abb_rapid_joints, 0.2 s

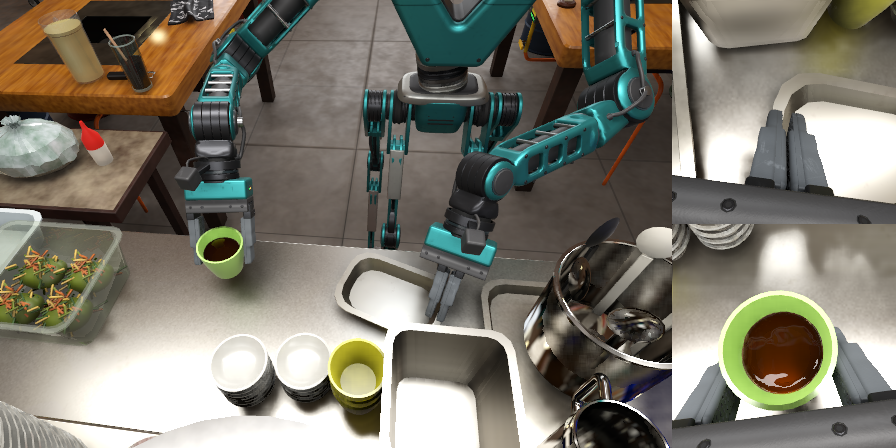R joints 28 48 -21 92 -134 64 8, 576 -372 66, 62 6 -78, 14 -99 3, 69. L joints 55 6 -65 67 -152 60 39, 620 -32 31, 60 -22 -77, -34 -94 1, 6. Torso joints 185. Camera 934 -116 591, -64 -12 -76, -13 99 -5
T_ROB_R: MoveAbsJ [27.6,48.1,-21.0,91.7,-133.5,64.4,7.7], vmax, fine, tool0;
T_ROB_R: g_MoveTo 68.9;
T_ROB_L: MoveAbsJ [55.5,5.9,-65.1,67.3,-152.3,60.0,38.6], vmax, fine, tool0;
T_ROB_L: g_MoveTo 6.2;
Set_torso [185.3];

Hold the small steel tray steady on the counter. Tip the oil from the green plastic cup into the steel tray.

T_ROB_R: MoveAbsJ [32.1,46.7,-24.5,92.9,-131.2,67.0,1.4], vmax, fine, tool0;
T_ROB_R: g_MoveTo 65.2;
T_ROB_L: MoveAbsJ [55.6,5.7,-65.4,67.2,-152.7,60.3,38.6], vmax, fine, tool0;
T_ROB_L: g_MoveTo 4.1;
